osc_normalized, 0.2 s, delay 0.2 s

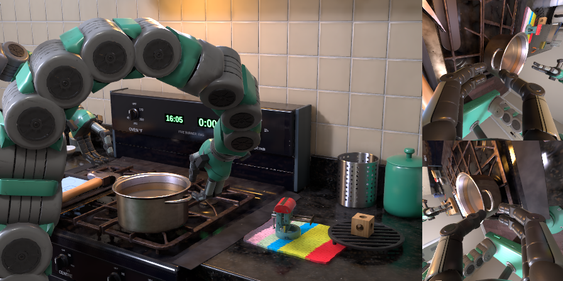R 512 -200 181, 17 69 -71, -17 -68 -71, 21, tips 0 -20 146, 12 19 146, -12 19 147. L 526 165 184, 12 -69 -71, 13 -70 71, 21, tips 0 19 146, 12 -19 146, -12 -19 146. Camera -330 -1031 582, 71 66 -24, 68 -74 -2

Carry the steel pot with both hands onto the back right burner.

[0.030, 0.095, -0.096, 0.000, 0.000, 0.013, 0.67, 0.000, 0.000, 0.000, 0.000, 0.000, 0.000, 0.000, 0.000, 0.000, 0.015, -0.095, -0.102, 0.000, 0.000, 0.000, 0.66, 0.000, 0.000, 0.000, 0.000, 0.000, 0.000, 0.000, 0.000, 0.000]
